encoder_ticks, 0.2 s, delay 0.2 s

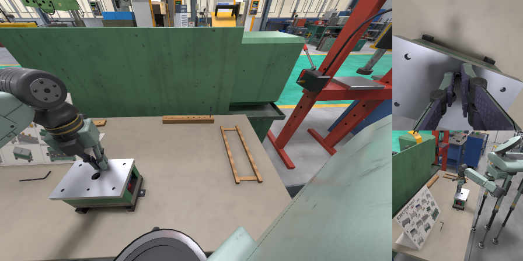R joints -75 107 64 119 63 103 -39, 588 67 153, 1 0 -100, -22 -98 0, 9. Torso joints 618. Base. Camera 224 -48 504, 61 -42 -67, -57 -82 0
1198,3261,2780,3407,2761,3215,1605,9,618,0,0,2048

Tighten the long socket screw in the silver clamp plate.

1198,3259,2781,3398,2763,3220,2225,7,617,0,0,2048
